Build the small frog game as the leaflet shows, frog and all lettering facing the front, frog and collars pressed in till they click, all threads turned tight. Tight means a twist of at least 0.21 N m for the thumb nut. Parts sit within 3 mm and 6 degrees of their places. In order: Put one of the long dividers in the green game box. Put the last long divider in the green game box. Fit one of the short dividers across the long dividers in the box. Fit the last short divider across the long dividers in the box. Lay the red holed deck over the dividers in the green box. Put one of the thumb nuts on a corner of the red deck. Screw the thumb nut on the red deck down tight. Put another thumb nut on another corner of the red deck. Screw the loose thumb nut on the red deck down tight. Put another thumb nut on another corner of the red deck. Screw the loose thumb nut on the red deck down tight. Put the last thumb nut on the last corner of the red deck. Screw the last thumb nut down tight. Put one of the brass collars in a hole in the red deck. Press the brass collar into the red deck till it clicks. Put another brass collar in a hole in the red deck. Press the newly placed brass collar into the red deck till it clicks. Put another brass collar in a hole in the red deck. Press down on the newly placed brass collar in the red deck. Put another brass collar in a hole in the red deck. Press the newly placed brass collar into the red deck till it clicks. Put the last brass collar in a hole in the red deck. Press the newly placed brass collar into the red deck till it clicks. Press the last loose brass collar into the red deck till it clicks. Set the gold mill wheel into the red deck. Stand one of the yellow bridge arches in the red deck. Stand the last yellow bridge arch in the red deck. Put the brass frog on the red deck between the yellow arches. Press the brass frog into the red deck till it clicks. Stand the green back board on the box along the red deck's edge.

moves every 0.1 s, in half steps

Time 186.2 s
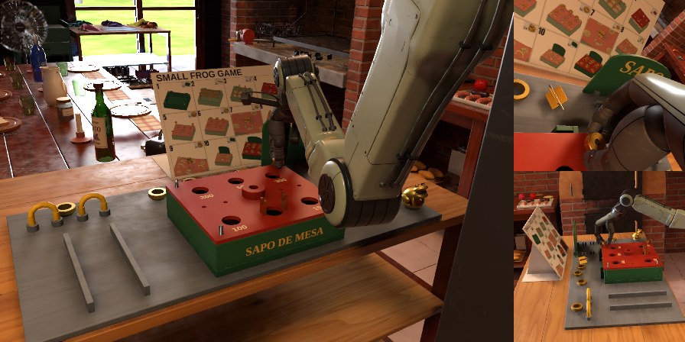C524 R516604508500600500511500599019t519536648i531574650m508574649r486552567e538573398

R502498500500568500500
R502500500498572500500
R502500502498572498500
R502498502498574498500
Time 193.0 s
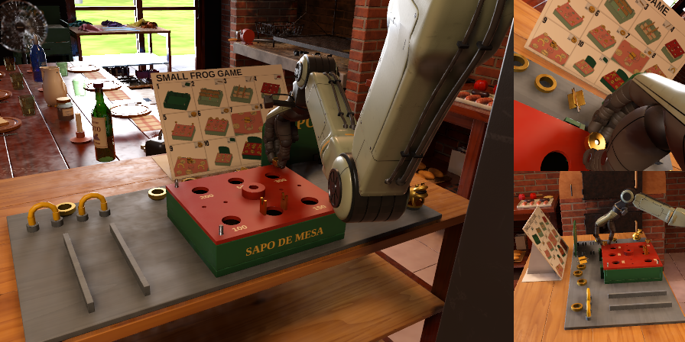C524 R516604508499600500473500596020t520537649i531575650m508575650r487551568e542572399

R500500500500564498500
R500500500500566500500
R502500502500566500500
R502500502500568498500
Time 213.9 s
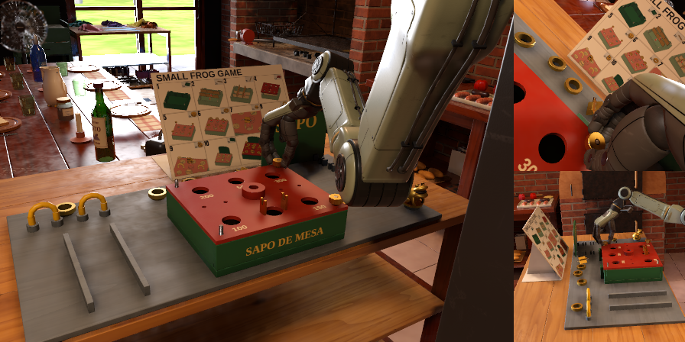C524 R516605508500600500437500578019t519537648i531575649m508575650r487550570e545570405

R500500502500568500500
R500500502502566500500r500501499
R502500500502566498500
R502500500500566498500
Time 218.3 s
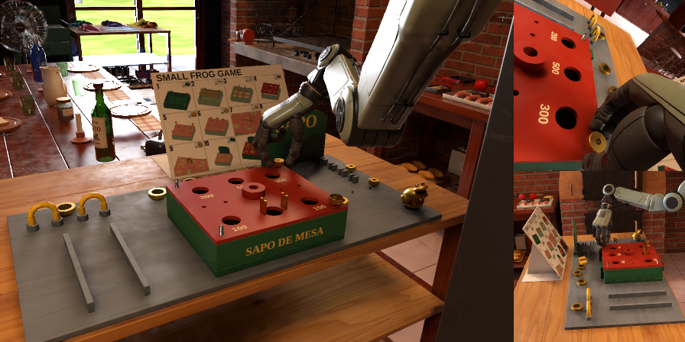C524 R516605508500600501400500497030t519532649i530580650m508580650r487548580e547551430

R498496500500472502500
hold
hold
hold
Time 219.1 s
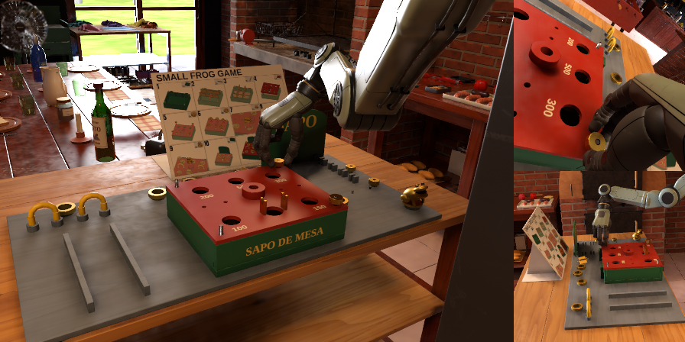C524 R516605508500600500402500480023t520535649i530578650m508577650r487548580e547548433

R500500500500504500500t500499500i500496500m500499500
R500500500500510500500t500503499i500501500m500499499
R500500500500532500500t501508498i500499499m500497498r500500498
R502500500500556500500t501513497i499497499m500495498r500500496
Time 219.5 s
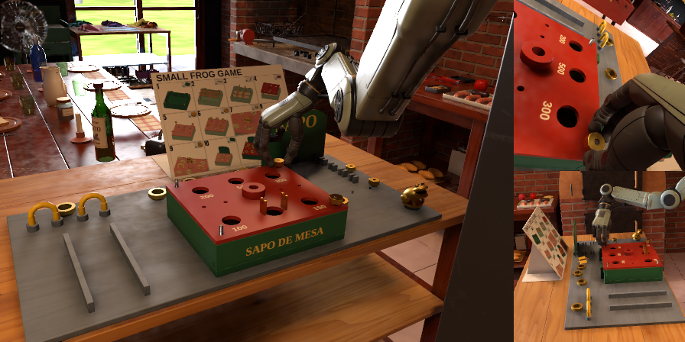C524 R516605508500600500401500488022t519536649i531577650m508576650r487548580e547552430

R500500498500568502500t501510498
R498500498502574500500t501510497i499495499r500500496
R498500498502576500500t502511497m500494498r500500497
R498500500500574500500r500500497
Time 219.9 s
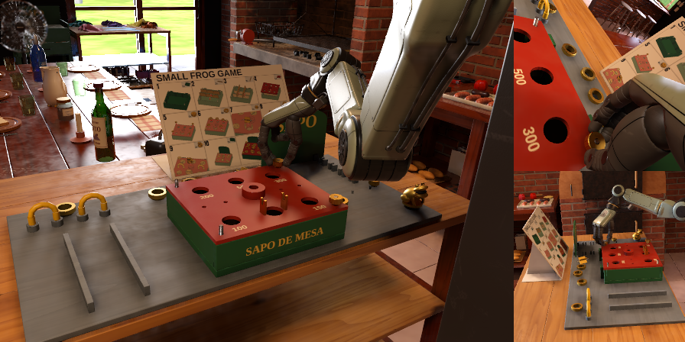C524 R516605508500600500412500547020t519537648i530577650m508576650r487548574e547564414

R498500500500572500500i499495498r500501497
R498500500502570500500r500501497
R498500500502568500500t501512497r500501497
R498500500500566498500
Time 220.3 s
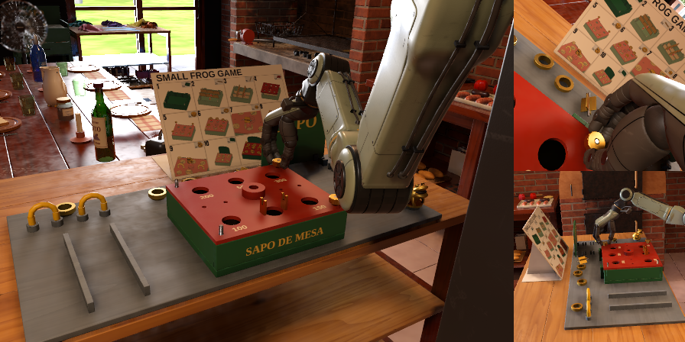C524 R516605508499600500449500586019t519537649i530576649m508575650r487549570e544571402

R498500502500566498500r500501498
R500500502500564498500
R500498502500564498500
R500500502500566498500t503512497r500502499
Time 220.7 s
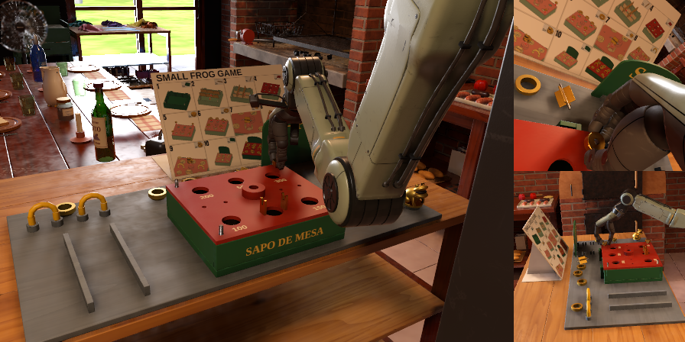C524 R516605508499600500496500600020t518537649i530576649m508575650r487550568e540573398

R500500502500566498500
R500500502500568498500
R498500504500570498500
R498500504500572498500t507512497m499497499
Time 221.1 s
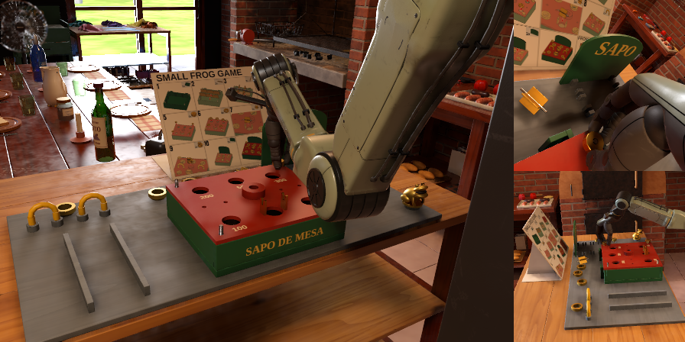C524 R516605508499600500547500588018t515537648i530576649m508573649r487552567e533571400

R498500504500576498500
R495500505498578498500
R497498506498580500500t509513497i499495499m501500500
R499498506498580500500t510513497
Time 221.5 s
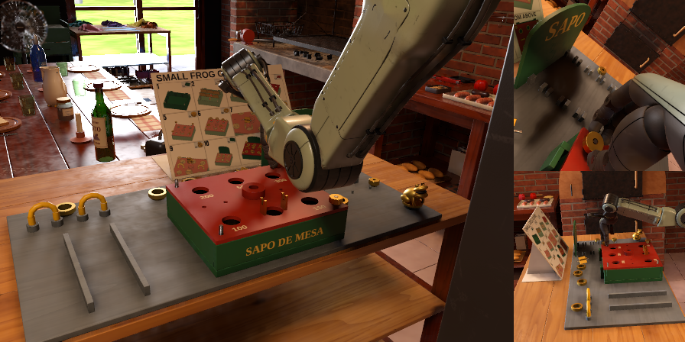C524 R516605507499600501588500547017t514538648i530576649m508572649r487552567e525563411

R499498508498576498500t512513497m500499500
R497498508498554498500t513512497m499498499
hold
hold
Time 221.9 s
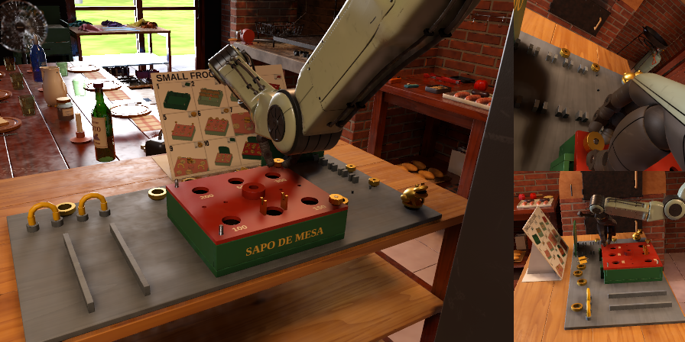C524 R516605507500600501600500510018t515537648i530576649m508573649r487552567e520554421

Rt510512497
R503498506500492500500t504505499i500498499m500499499
R501498506500466500500t499500500i500501500m500501500
R501498506498438500500
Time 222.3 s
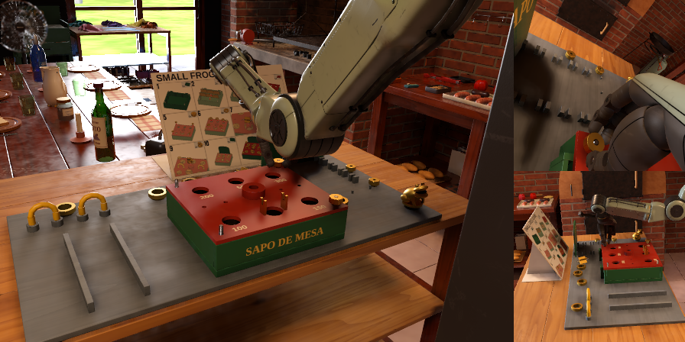C524 R516605508500600501598500521020t515536648i530576649m507573649r487552567e521557418

R502500502498424500500t501500499m500501500
R502500500500420500500t501500499i500502500m500501500
R500500498500420500500t500500499i500503500m500502500
R500500498500422500500t500499500i500504500m500504500
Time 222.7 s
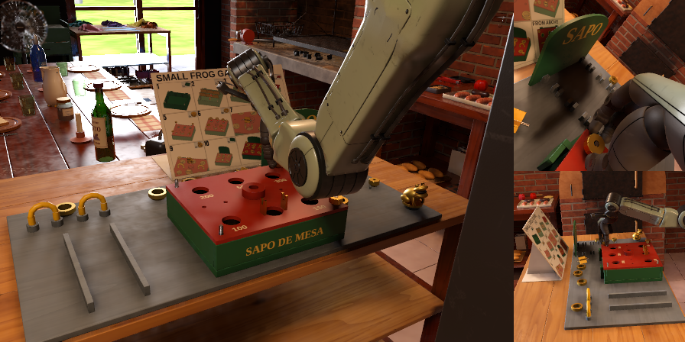C524 R516605508500600500569500572024t516533648i530578649m507575649r487552567e529567406

R502502500502424500500i500502500
R502502500502428500500t500499500i500499500
R500502498500436502500t500499500m500501500r500499501
R500502500500462502500t501499500i500499500m500501500r500499502
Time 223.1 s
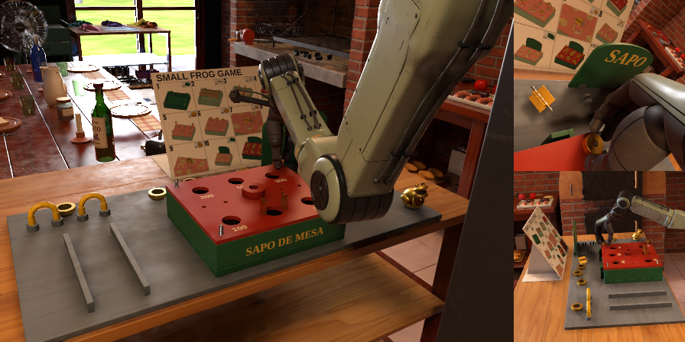C524 R516605508500600500522500597028t516532648i530579649m507578649r487552568e536572398

R500502500t502499500i500501500m500502500r500498505
R498502500500498500500m501502501r500499506
Rt502500501i500501501r500499507
Rt502502501m501500501r500498507
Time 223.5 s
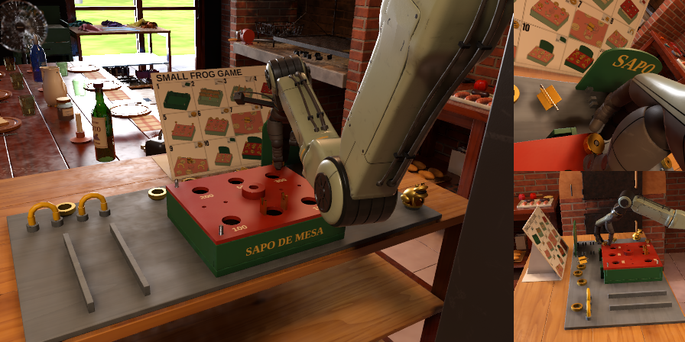C524 R516605508500600501517499599030t517531648i530580649m508580649r487550573e537572398

R500500498500502500500t502505500i500496500m500496500
R498502498500504500500t501507500i500494500m500495500r500499503
R498502498500504500500m500495500
R500500500500504500500t501500500i501500500m500495500
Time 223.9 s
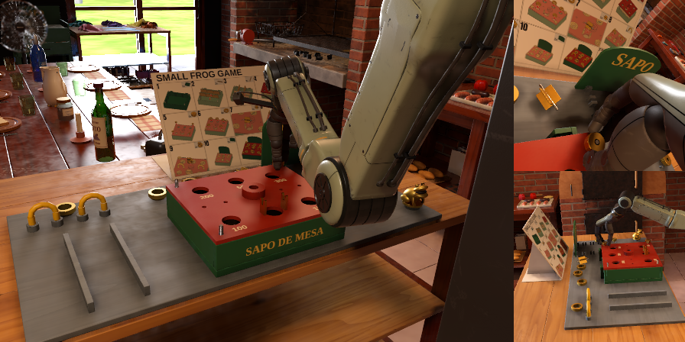C524 R516605508500600501519499598022t519535649i531577651m508576650r487548580e537572398

R500502500500504500500t501503499i500498499m500499499
R498502500500504500500t502514496i499492498m499495498r500500498
R498500500500504500500t502522493i498489497m499492496r500500496
R500500500500508500500
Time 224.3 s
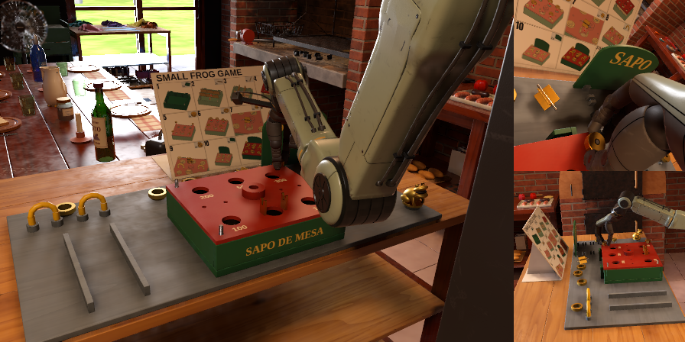C524 R516605508500600501522499598019t518537648i531575650m508574649r487548578e537572398

R500500502500524500500t503520494r500500496
R500498502500540500500r500500497
R500498502500544500500t505521494i498489497m500492497r500500497
R500500502498542500500t506524492i498488496m500490496r500501497
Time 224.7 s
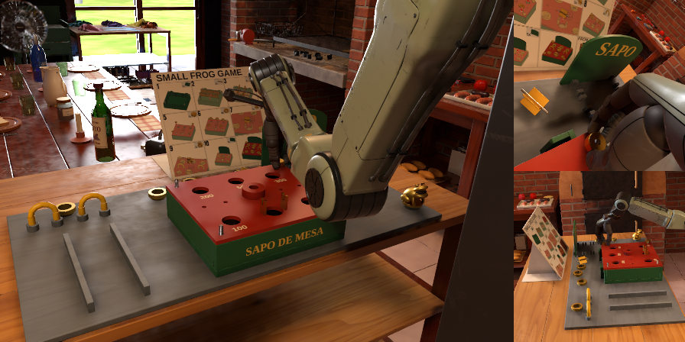C524 R515605508500600501545499589018t516537648i531574650m508574649r487548573e533571400

R502500500498538500500t508526491i498487495m500489495r500501497
R502498500500536500500t509528491m499488495r500501497
R502498498500536500500t510528491r500501497
R502498498500534498500m499487495
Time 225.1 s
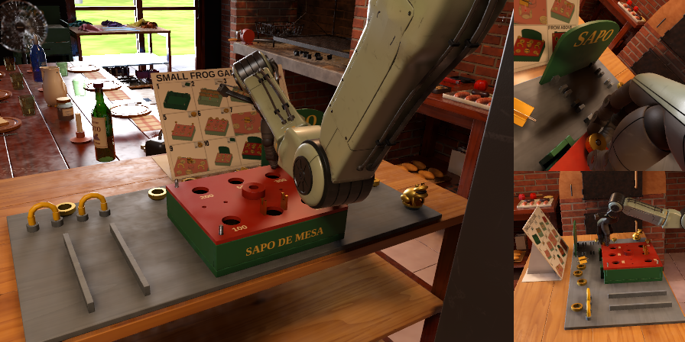C524 R515605508499600501569500573017t514538648i531573649m508575649r487550569e529568405

R502498498498530498500
R502498500498528500500t512527490i497488496r500502499
R502498500500528500500
R502500500500528500500
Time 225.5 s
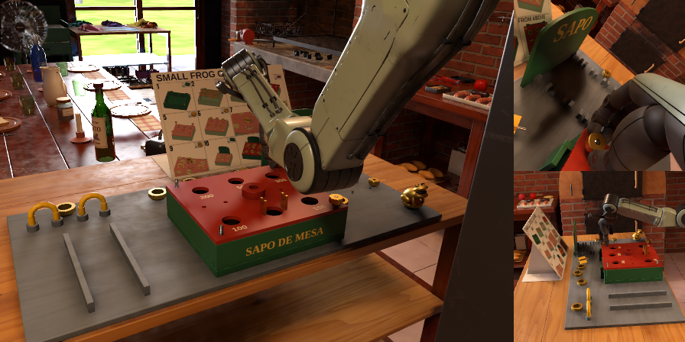C524 R515605508500600501583500556016t514539648i532573649m508574649r487552568e526565409

R502500500500526500500t514527491
R502498500500522500500
R502498500498514500500
Rt516527490i497487495
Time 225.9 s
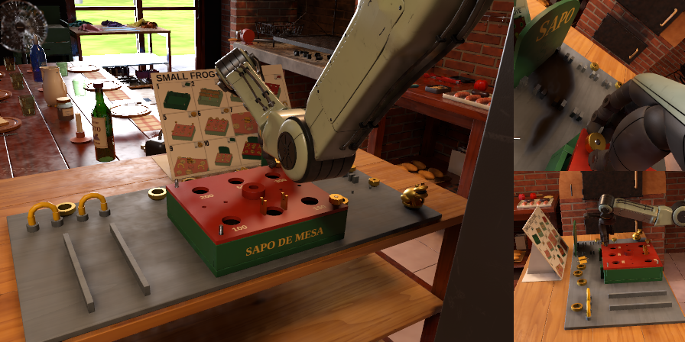C524 R515605508500600500590500543016t513538648i532573649m508574649r487552568e524562413

hold
hold
R502500500500498500500t512520494i497491497m500492496
Rt503506499i499497499m500498499
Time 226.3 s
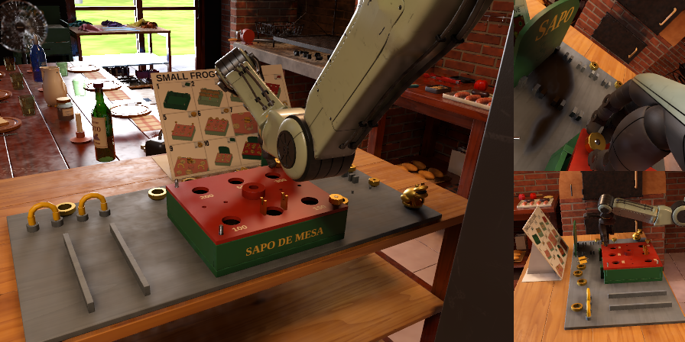C524 R515605508500600500590500543016t514538648i532573649m508574649r487552568e524562413

R502500500500498502500t500499500i500501500m500501500
R502500500500492502500
R502500500500464500500t501500500i500501500m500501500
R500500500500434500500t501500500m500501500
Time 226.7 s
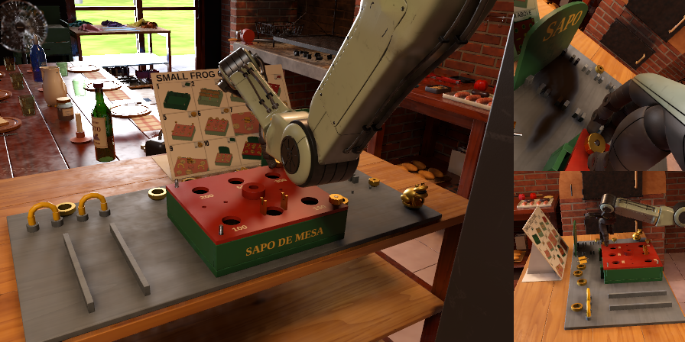C524 R516605508500600500583500555021t513535648i532575649m508575649r487552568e526564410

R500500498500424500500t501498500i500503500m500504500
R502500498502422500500t502495500i499505500m500506500r500498504
R500500500502426500500t504496500i499505500m500505500r500497507
R500500500500430500500t504498500i499503500m500502500r500497508
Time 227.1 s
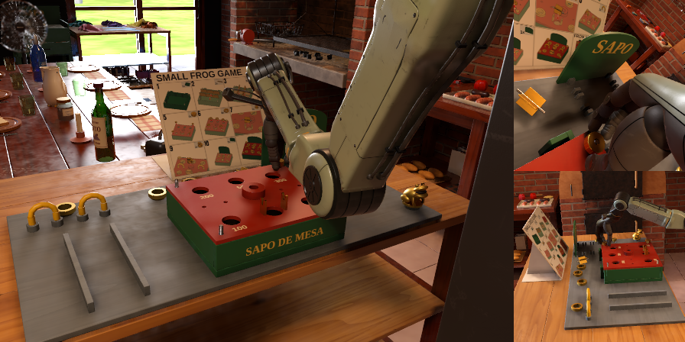C524 R516605508501600500540500592030t516531648i532580649m508581649r487550572e534571400

R500500500500448502500t503500500r500499507
R500500500502476502500r500500505
hold
Rt501500500
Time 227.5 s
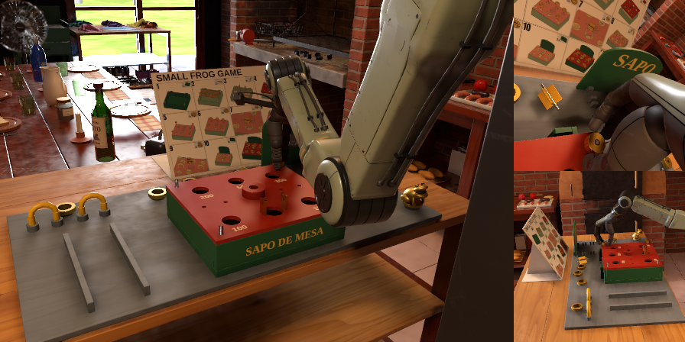C524 R516605508500600500516500599031t518531648i531581649m508581649r487549579e537572398

hold
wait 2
R500502500
hold
hold
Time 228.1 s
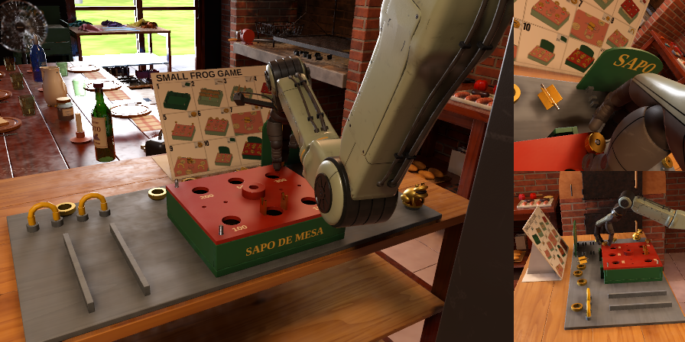C524 R516605508500600500517500599031t519531648i531581649m508581649r487549579e537573398

Ri500501500m500501500
R500500500500502500500t500503500i500498500m500497500
R502500500500504500500t500504500i500496500m500496500
R500498500500504500500t500504500
R500498500500504500500t500504500i500496500m500496500
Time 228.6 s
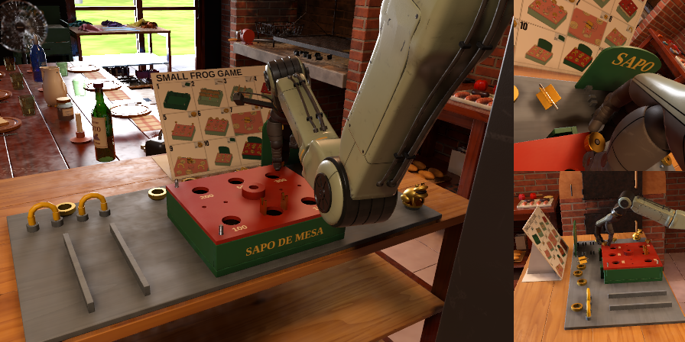C524 R516605508500600500519500598025t519534648i531578650m508578649r487549579e537572398

R500500500500504500500i500496500m500496500
R500500500500504500500t500499500m500496500
R500500502500504500500i499501500m500499500
R500500500500506500500t501512497i499496499m500496498r500500499
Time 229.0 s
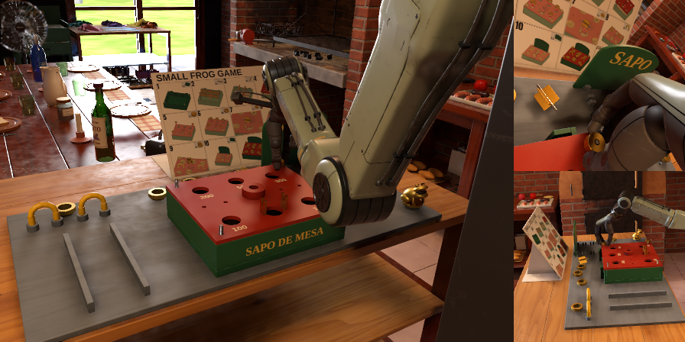C524 R516605508500600500522500598022t519534649i531575650m508575650r487549579e537572398

R498500500500522500500t503525493i498491497m500492496r500500496
R498500500500538500500t504532488i498485495m499487494
R500498502500544500500t505530489r500500496
R500498502500542500500t506530489i498485495m499486494r500500497
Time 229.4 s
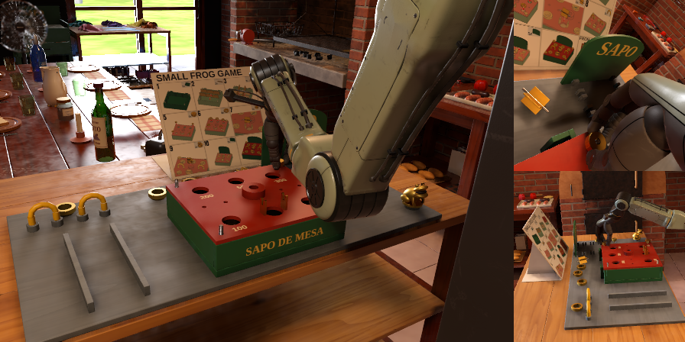C524 R516606508500600500541500591017t516538648i531575649m507574649r487549576e534571400

R502498502500540500500t508529489r500500497
R502498500500538500500t510529489r500501497
R502498500498536498500
R502498500498534498500t514529489r500501497
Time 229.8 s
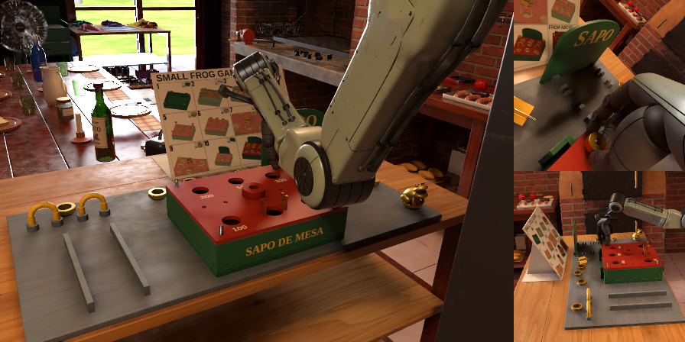C524 R516606508500600500568500573015t512539647i532573649m507573649r487550571e529568404

R500498502500530500500
R500498502500528500500t515529490i496486495r500501497
R499498504500528500500
R499498504500528500500t517529489i496484494m500491496r499501499
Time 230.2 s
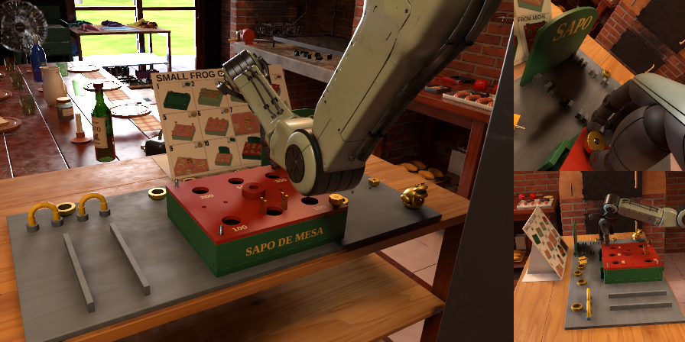C524 R516606508500600501581500559014t512539647i532574649m507570648r487551568e526565409

R499498504500526500500
R499498504498524500500
Rt519530489
R499498504500506500500
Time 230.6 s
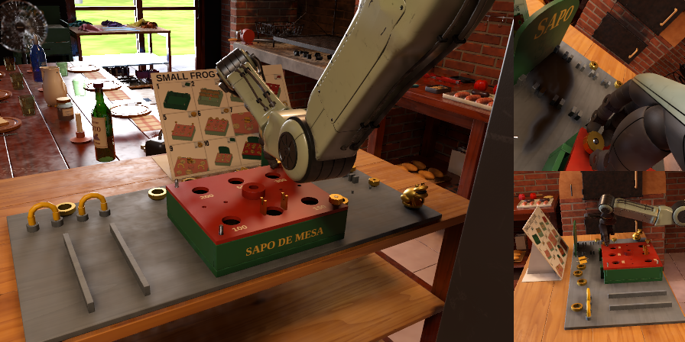C524 R516606507500600500590500544014t512539647i532574649m507570648r486551568e524562412

Rt520530489i496483494
hold
Rt515523492i496486495m500496498
R497498508500498502500t504508498i499495498m500499499
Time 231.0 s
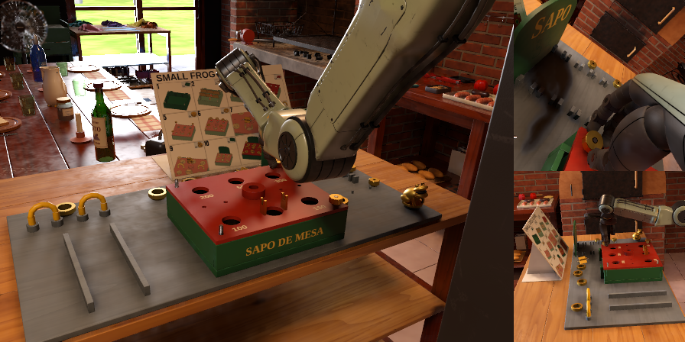C524 R516605507501600500590499543013t515539648i532575650m507568647r486551568e524562412

R497498508500496502500t498500500i500499500m500501500
R499500508500496500500t499499500i501500500m500501500
R497500506502490500500m500501500
R498500504500462500500t501500500i500501500m500501500
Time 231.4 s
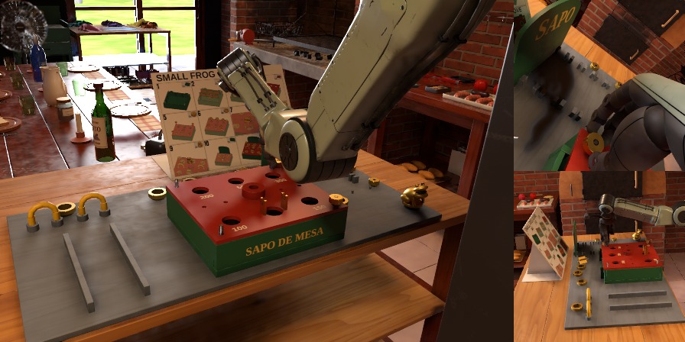C524 R516605508500600500589500546018t512536648i533575650m507571648r486551568e525563412

R498500502500434500500t501499500i500503500m500502500
R500500502500422502500t504495500i499506500m501507501r500499503
R500500502500422502500t506495500i499505500m501509501r501498507
R500500500502426500500t505497500i499502500m501508501r501497508
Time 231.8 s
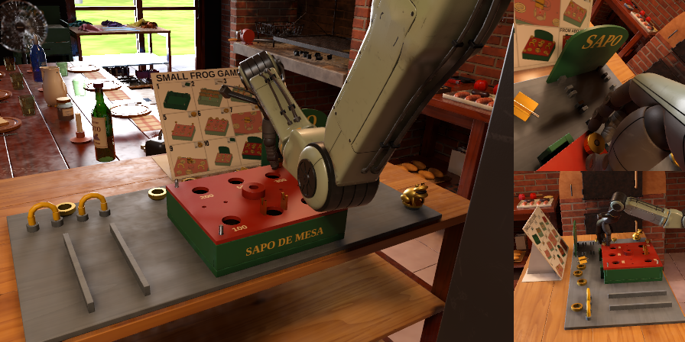C524 R516605508500600499551500586029t516532648i532581650m508578649r486550571e532570402

R500502500502430500500i499500500m501503501r500499507
R500500498502450502500r500500505
R500500498502478502500t501501501r500500503
hold
